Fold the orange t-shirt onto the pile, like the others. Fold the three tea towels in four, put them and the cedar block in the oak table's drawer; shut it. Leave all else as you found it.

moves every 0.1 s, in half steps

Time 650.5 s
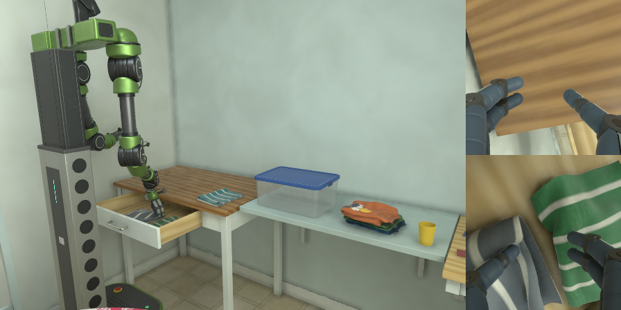C511 R390674701527595488551475418059t500461645i512538647m488538646e385573619 L348622796515594531550520416050t500534646i512467647m488467647e304571711

R445450498486486508500
R413458491486482511500
R393474485486478511500
R389496478486476511500
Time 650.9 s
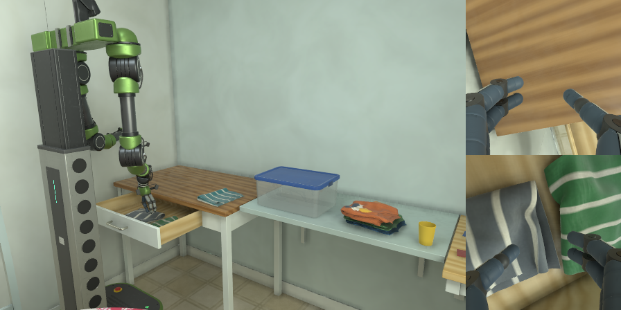C511 R377668700524596483561472426059t500461645i512538647m488538646e385573619 L348622796515594531550520416050t500534646i512467647m488467647e304571711

R402516477486476511500
R435536476489480509500
R468546477494484506500
R499542475498488504500
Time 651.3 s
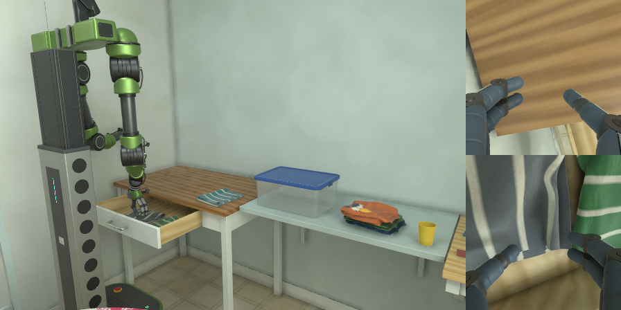C511 R366674696522595480570470435059t500461645i512538647m488538646e385573623 L348622796515594531550520416050t500534646i512467647m488467647e304571711

R517530474
R529518471501496502500
R534508471
R535504470
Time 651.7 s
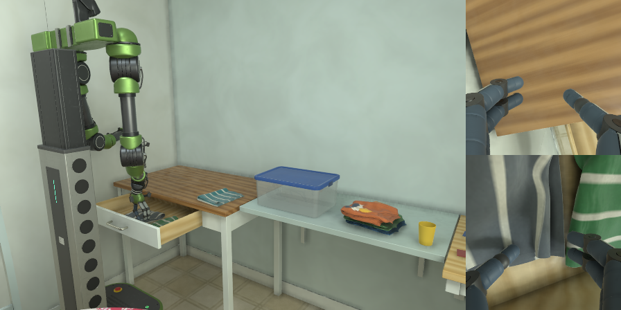C511 R371677692522596481572471437059t500461645i512538647m488538646e385573620 L348622796515594531550520416050t500534646i512467647m488467647e304571711

R535500470
R536500471
R535502470
R533504473
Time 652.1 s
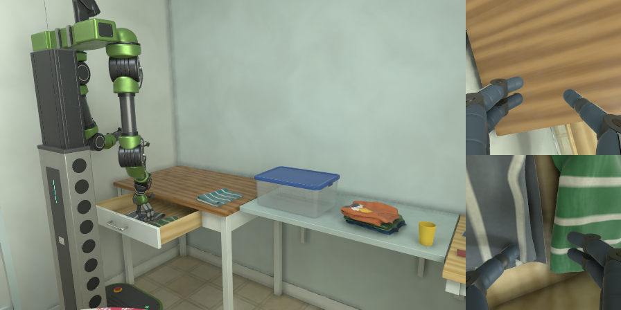C511 R377677687522596481572471437059t500461645i512538647m488538646e386573615 L348622796515594531550520416050t500534646i512467647m488467647e304571711

R529506474
R520506483
R512504488
R506494494
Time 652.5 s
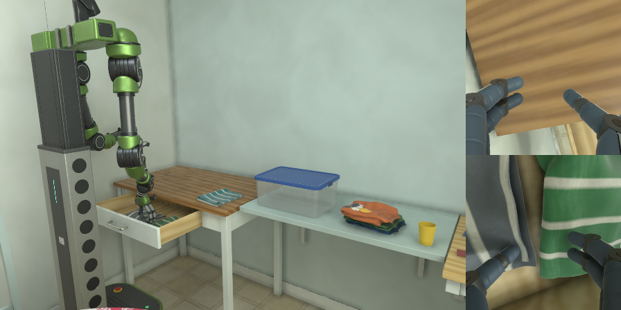C511 R380678685522596481572471437060t500461645i512538647m488538646e386573612 L348622796515594531550520416050t500534646i512467647m488467647e304571711

R502480496
R500456504500500500500
R498432513502500503500
R500410523505496504500
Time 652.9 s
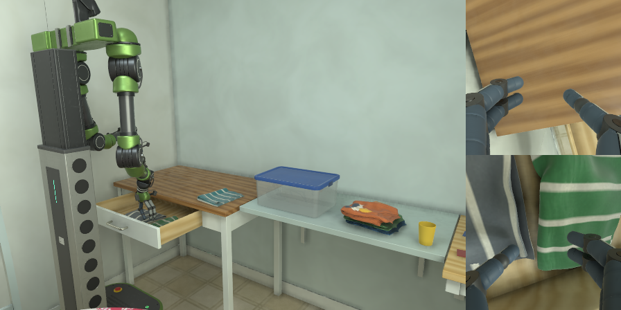C511 R380670686521596482572472437060t500461645i512538647m488538646e386572609 L348622796515594531550520416050t500534646i512467647m488467647e304571711

R502394531507492508500t500501500i500499500m500499500
R508388537512486504500
R512392539514484501500
R511424526
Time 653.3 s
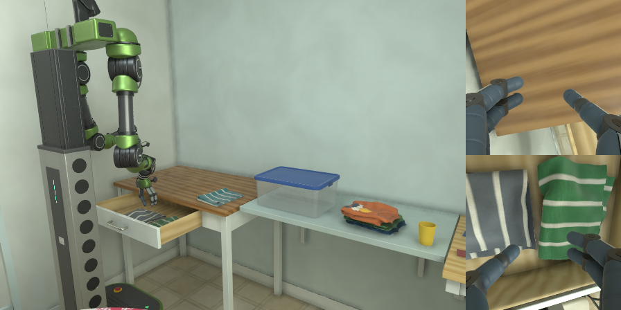C511 R381653692520597489577478441058t500462645i512537647m488537646e385571605 L348622796515594531550520416050t500534646i512467647m488467647e304571711

R506458515506494499500
hold
R500496500
hold
hold
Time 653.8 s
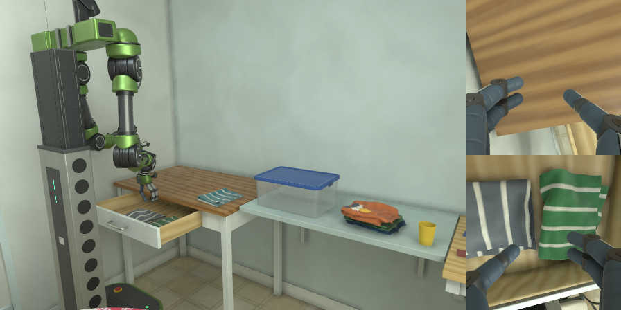C511 R382650694520598491578478441058t500462645i512537647m488537646e385571604 L348622796515594531550520416050t500534646i512467647m488467647e304571711

R515494502502500503500 L496506486496498500500
R531488505503502505500t500501500i500499500 L494512474491496501500
R546480510505502509500 L491518461487494501500
R551478511506502510500 L489520455487492501500
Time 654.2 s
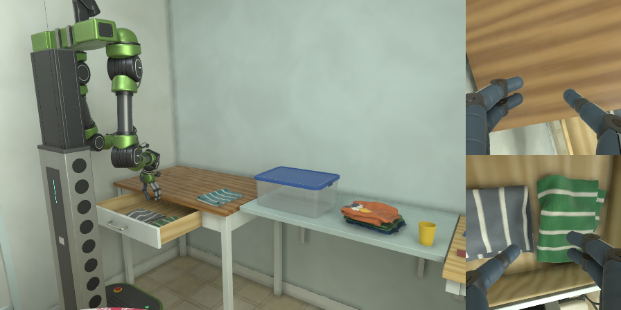C511 R387648695517598493578482440057t500462645i512536647m488537646e383571604 L347624792514595527552516416050t500534646i512467647m488467647e304571710

R556476516506502510500 L489522451485490502500
R557476517508502509500 L487524447485490502500
R561474520510502508500 L488524444483490503500
R562472521511502507500 L487526443482490501500t500499500i500501500m500501500
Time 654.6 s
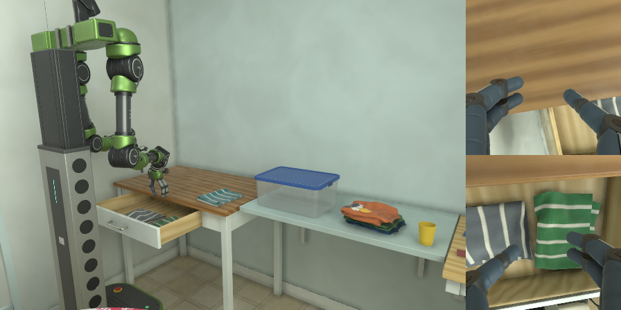C511 R396644698511599497578490439057t500462645i512536647m488537646e380572607 L345628783511598519556510418050t500534646i512467647m488467647e303572706

R564470522513502506500t500505500i500497500m500497500 L486526441482488501500
R567470523513502506500t500501500i500499500m500499500 L485526439482488501500
R570468523514502503500t500506499i500495499m500495499 L485526437480488502500
R574468523514502501500t500499500i500501500m500499500 L484526435480488502500
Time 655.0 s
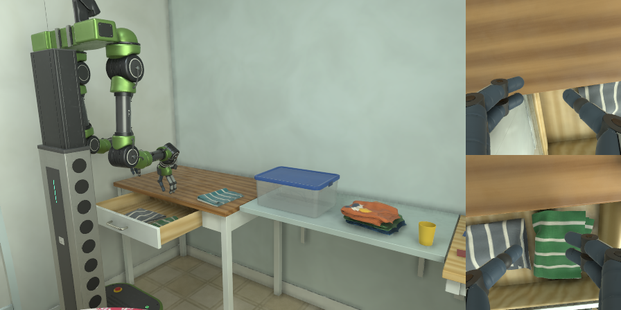C511 R407639702508600505578497438051t500466645i512534646m488534646e379572611 L343633773509599509562502421048t500533646i512468647m488468647e301573701

R575468520512502497500i500501500 L485526432480488502500
R580468520511502496500i500501501 L485524432479488501500t500499500i500501500m500501500
R582472516509502495500 L484524430479488501500
R586478516508502493500 L485522432478490499500
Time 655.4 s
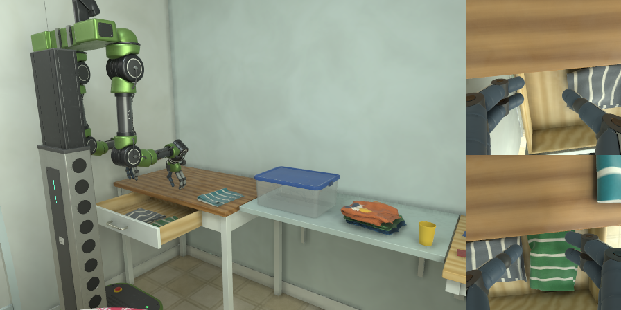C511 R420634706509599511577500437053t500464645i512535647m488535646e380573616 L340637762508600498567493426047t500533646i512468647m488468647e299573695

R588486515 L487524431479490496500m500501500
R590494514501504495500t500501500 L490526433480490493500
R589502512 L492534435480490491500
R591506511497504499500 L491542442482490490500t500499500i500501500m500501500
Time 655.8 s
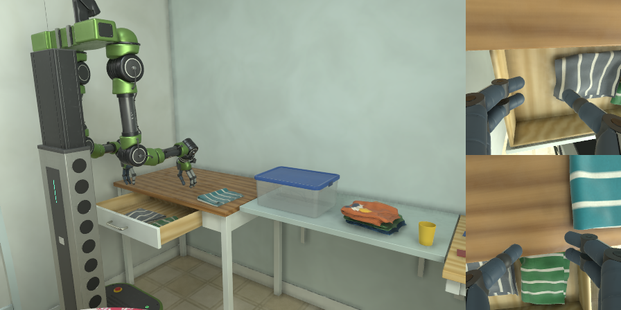C511 R435633708512599512576499435053t500465645i512534647m488535646e385573624 L339642751512598487571482431047t500532646i512469647m488469647e297573689

R589510512496502500500 L489552446485490490500
R586514511495502503500i500499499 L489556451485490490500
R582516512493502504500m500499500 L488560453488492491500
R577516512492502507500 L489560455489492490500
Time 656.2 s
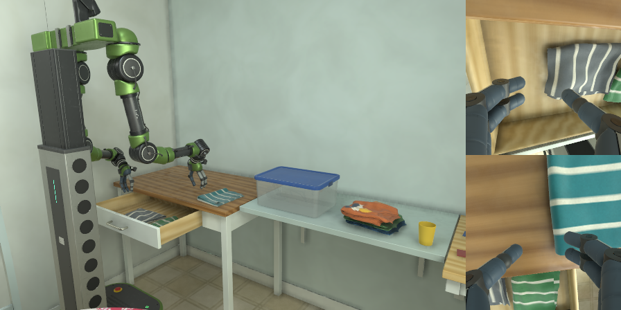C511 R449636710510599509575498434052t500465645i512533646m488534646e394572633 L337651743518596480573473437045t500532646i512469647m488469647e297573686

R573514512492502507500 L488560456492492491500
R568512513492502507500 L489558458492492491500
R565510515493502509500t500501500 L490556460495494491500
R559506516492502510500 L491554461497496490500
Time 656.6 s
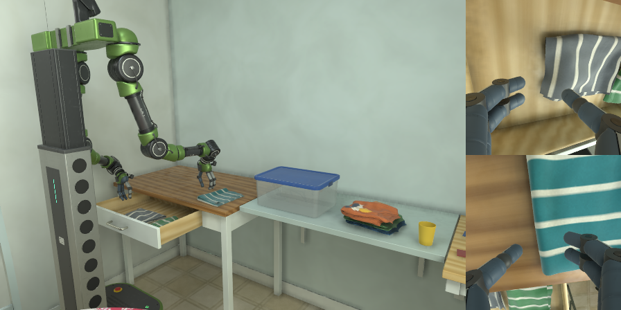C511 R461638713505600504575499434051t500465645i512533646m488534646e405569641 L336661736524594477574466441045t500532646i512469647m488469647e297573685

R553502519492502510500 L490552464499496491500
R545500520492502510500 L492546467499496491500
R532498514 L494532478501498495500
L497516488
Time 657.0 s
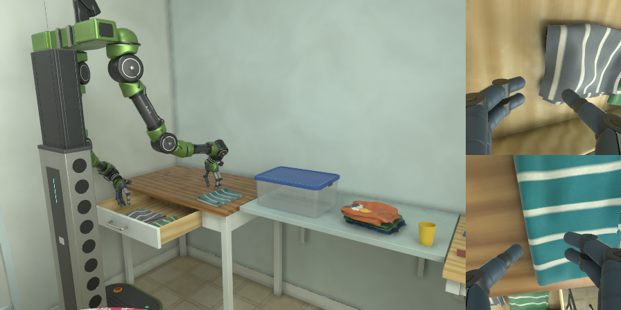C511 R468639716500600500574500433051t500466645i512533646m488534646e416564649 L335668732529593477573463443045t500532646i512469647m488469647e297573685

hold
hold
hold
hold
hold
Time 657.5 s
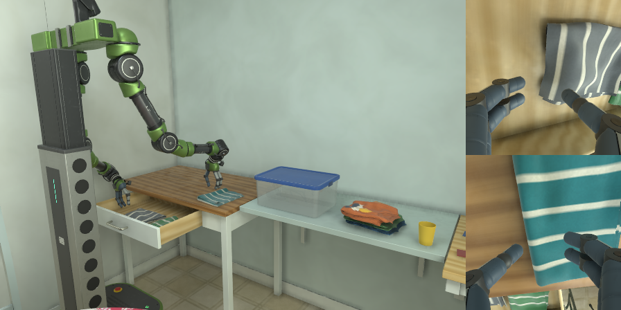C511 R468639716500600500574500433051t500466645i512533646m488534646e416564650 L335669731529593477573463443045t500532646i512469647m488469647e297573684

hold
R497500499 L498498501
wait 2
L504498500504512502500t500497499i500503499m500503499
L512498497508524505500t500492498i500507498m500507498
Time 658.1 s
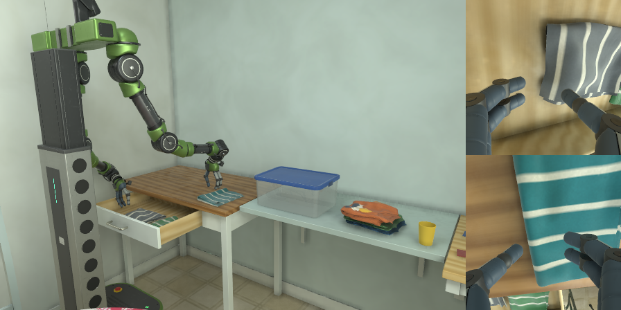C511 R468639716500600500574500433051t500466645i512533646m488534646e416564650 L335668732529593477573464442044t500531646i512470647m488470647e297573685

L520496498511534507500t500495499i500504499m500504499
L521496497511538507500t500489497i500509498m500509498
L521496497511538507500t500498500i500501500m500501500
L521496497511538507500t500492498i500506499m500506499
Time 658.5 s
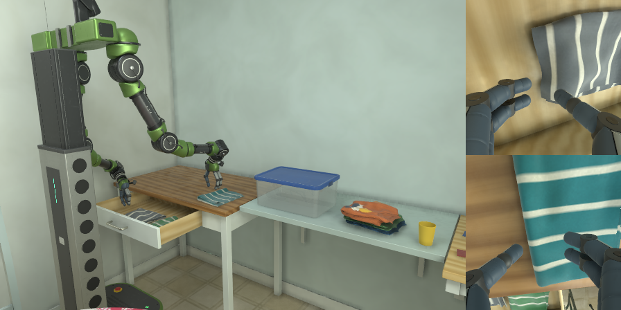C511 R468639716500600500574500433051t500466645i512533646m488534646e416564650 L339668731519596479559472424028t500522643i512477645m488477645e296573687

L520496495511538507500t500505503i500497502m500497502
L520498495511538507500t500504502
L523498496511538507500t500505502i500498501m500498501
L523498496511538507500t500501500
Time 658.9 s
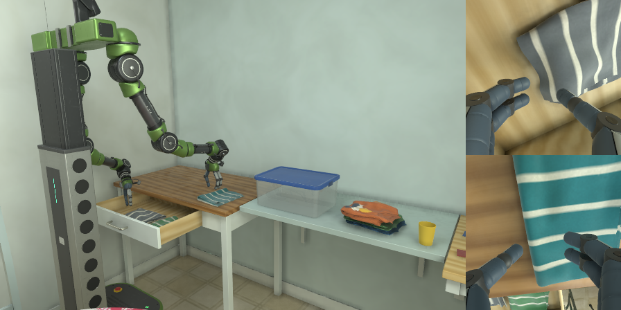C511 R468639716500600500574500433051t500466645i512533646m488534646e416564650 L342668731510598482542479412033t500525645i512475647m488476647e297573689

L523498496511540507500t500495499i500504499m500504499
L522498494511540507500t500498500i500502500m500502500
L525500495510540506500t500493498i500505499m500505499
L525500495508540502500t500500501i500502501m500501501
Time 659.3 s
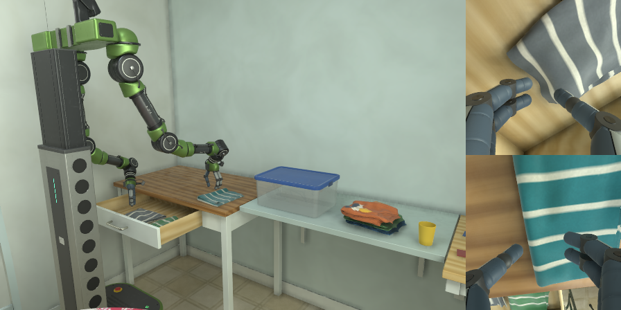C511 R468639716500600500574500433051t500466645i512533646m488534646e416564650 L346668730503599487521487403025t500521644i512479646m488479646e298573692

L529500494507540500500t500494498i500504499m500504499
L529500494506540499500t500501501i500501501m500501501
L531502493506540499500t500495499i500504499m500505499
L531502493506540499500t500501502i500500501m500500501
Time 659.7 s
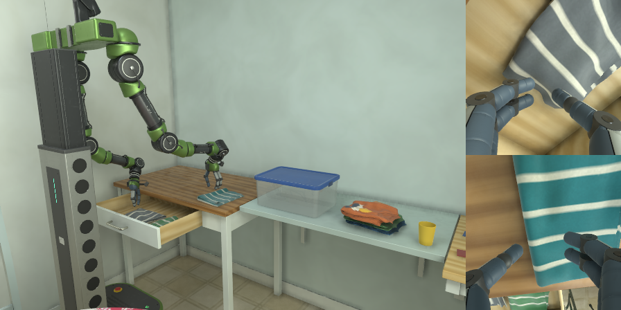C511 R468639716500600500574500433051t500466645i512533646m488534646e416564650 L350668730501599490501490401021t500519645i512481646m488481646e301573695

L530504491506540499500t500495499i500504499m500504499
L531502493506540499500t500502501i500499501m500499501
L526504494504540500500t500501500i500500501
L523504496504540500500t500501501i500499501m500499501
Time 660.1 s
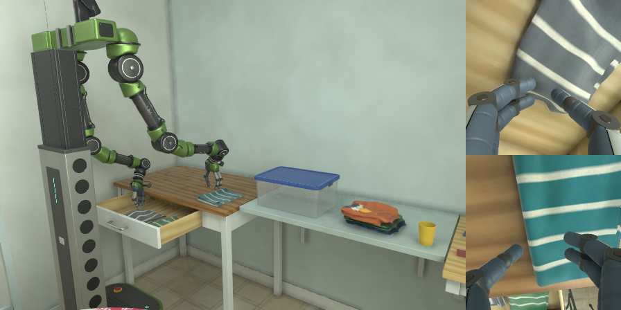C511 R468639716500600500574500433051t500466645i512533646m488534646e416564650 L356669729499600494476494403020t500518645i512482647m488482647e304573698

L517506497506540499500t500496499i500503499m500503499
L511508496506540499500t500499501i500502500m500502500
L505514497503540501500t500495498i500506498m500505498
L502522499499540503500t500501500i500499500m500499500
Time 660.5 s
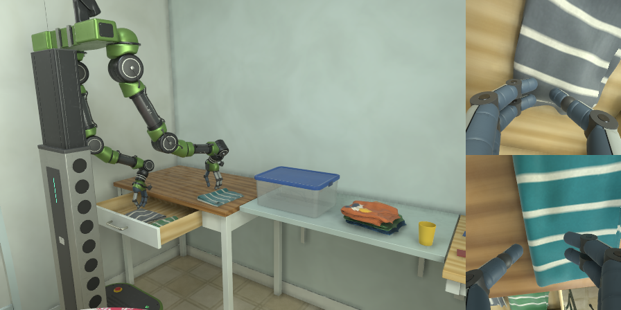C511 R468639716500600500574500433051t500466645i512533646m488534646e416564650 L358671728498600497454496411013t500515645i512485646m488485646e308572699

L500530500495538503500t500501500i500501500m500501500
L500534500493536504500t500502501i500499501m500499501
L499532498495524503500
L499528498
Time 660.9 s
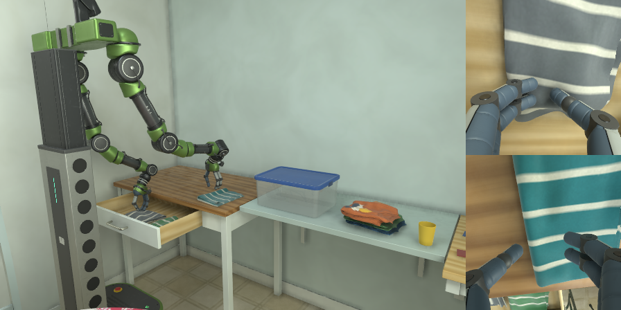C511 R468639716500600500574500433051t500466645i512533646m488534646e416564650 L358676728495600494439492421016t500517645i512484647m488484647e315571704

L497524499
L497520499
L497516499
L499514498
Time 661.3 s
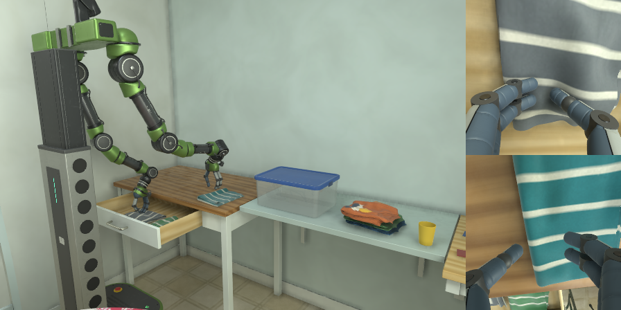C511 R468639716500600500574500433051t500466645i512533646m488534646e416564649 L358680728495600494439492422016t500517645i512484647m488484647e318570706

L499512498
L500508500t500504500i500496500m500496500
L495506496t500505500i500495500
L493504492t500506500i500493500m500494500
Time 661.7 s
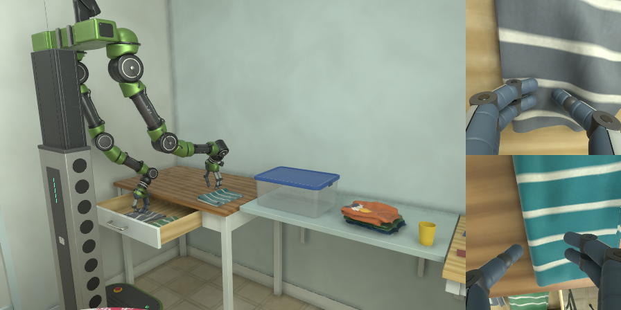C511 R468639716500600500574500433051t500466645i512533646m488534646e416564650 L358681728495600494439492421018t500519645i512484645m488484646e319569707

L491502489502500499500t500509500i500489501m500489501
L490502487i500489501m500489501
L490502487502500496500t500510500i500485501m500485501
L490502487i500485501m500486501
